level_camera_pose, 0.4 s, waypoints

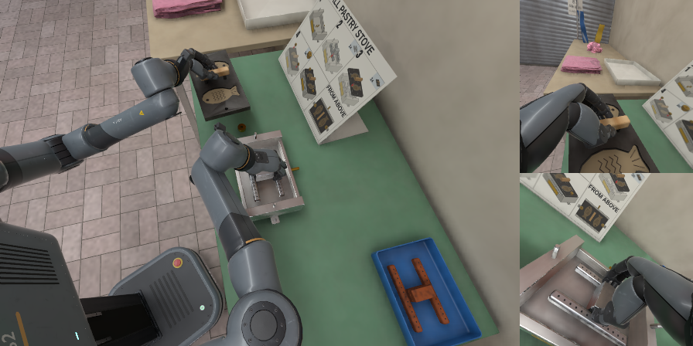R 20 664 306, -1 100 0, 97 1 23, 50, tips 18 15 124, 27 81 125, 6 81 125, -15 74 121. L -134 550 578, 67 70 23, 32 0 -95, 11, tips 17 -33 123, 25 -61 124, 6 -61 124, -13 -54 120. Base. Camera 723, 1 91 41, 100 -1 0
R505666327499600500597501523050t500500500i500500500m500500500r500500500 L467638395567570523532500405011t500500500i500500500m500500500r500500500 B500500500

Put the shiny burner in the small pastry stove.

R505668326499600500597501523035t504532492i498480497m500486497 L466636394568570523532500405000t508463482i498526487m500516492r500499500
